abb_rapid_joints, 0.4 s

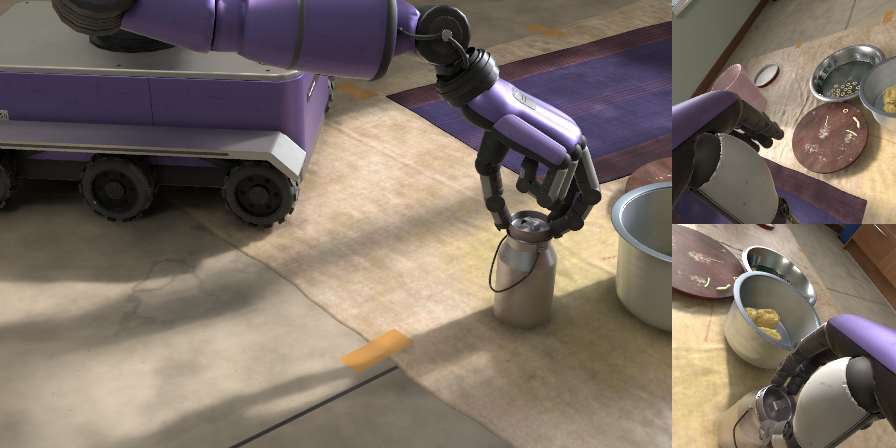R joints 22 38 -25 90 20 -46 28, 746 -487 180, 0 0 -100, 100 0 0, 54, tips 27 42 217, 42 121 219, 11 123 219, -17 76 98, -39 74 89. L joints 55 7 -58 98 5 -93 58, 774 -34 445, 0 0 -100, -100 0 0, 168, tips 26 18 216, 37 -182 218, 7 -183 219, -22 -184 213, -49 -181 180. Torso joints 155. Camera 676 -2007 1014, -13 86 -49, 99 14 -3
T_ROB_R: MoveAbsJ [21.8,37.9,-25.2,90.4,20.3,-46.0,28.1], vmax, fine, tool0;
T_ROB_R: g_MoveTo 53.7;
T_ROB_R: Set_thumb [27.1,42.0,217.3];
T_ROB_R: Set_index [41.6,120.9,219.1];
T_ROB_R: Set_middle [11.0,123.0,218.6];
T_ROB_R: Set_ring [-17.4,75.5,97.6];
T_ROB_R: Set_little [-38.8,73.7,89.1];
T_ROB_L: MoveAbsJ [54.9,7.0,-58.0,98.4,4.9,-93.1,58.4], vmax, fine, tool0;
T_ROB_L: g_MoveTo 168.0;
T_ROB_L: Set_thumb [26.3,18.5,216.2];
T_ROB_L: Set_index [36.9,-182.3,218.3];
T_ROB_L: Set_middle [7.0,-182.9,219.3];
T_ROB_L: Set_ring [-21.9,-183.9,212.8];
T_ROB_L: Set_little [-49.0,-180.8,180.0];
Set_torso [155.1];

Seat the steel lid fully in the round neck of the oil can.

T_ROB_R: MoveAbsJ [21.8,37.9,-25.2,90.4,20.2,-45.8,28.2], vmax, fine, tool0;
T_ROB_R: g_MoveTo 53.9;
T_ROB_R: Set_thumb [27.1,40.4,217.4];
T_ROB_R: Set_index [41.7,122.6,219.2];
T_ROB_R: Set_middle [10.6,124.7,218.8];
T_ROB_R: Set_ring [-17.7,76.0,97.1];
T_ROB_R: Set_little [-38.8,73.7,90.1];
